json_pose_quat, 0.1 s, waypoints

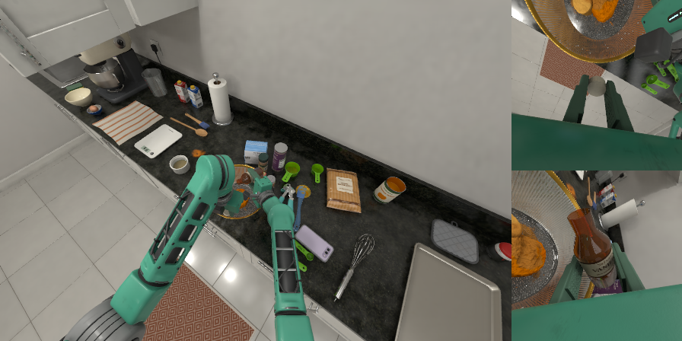R 588 310 139, 44 86 -26, 33 11 94, 46. L 400 261 183, 0 0 -100, 27 -96 0, 27. Base. Head 35 55. Camera 258 42 784, 46 33 -82, 58 -81 0
{"right": {"position": [0.588, 0.310, 0.139], "rotation": [0.069, 0.281, 0.743, 0.604], "gripper": 0.046}, "left": {"position": [0.400, 0.261, 0.183], "rotation": [0.001, -0.991, -0.136, 0.000], "gripper": 0.027}, "base": [0.000, 0.000, 0.000], "head": [0.620, 0.965]}

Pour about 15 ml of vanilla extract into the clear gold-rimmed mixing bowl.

{"right": {"position": [0.587, 0.310, 0.141], "rotation": [0.063, 0.284, 0.742, 0.604], "gripper": 0.036}, "left": {"rotation": [-0.002, -0.991, -0.131, -0.002], "gripper": 0.000}}
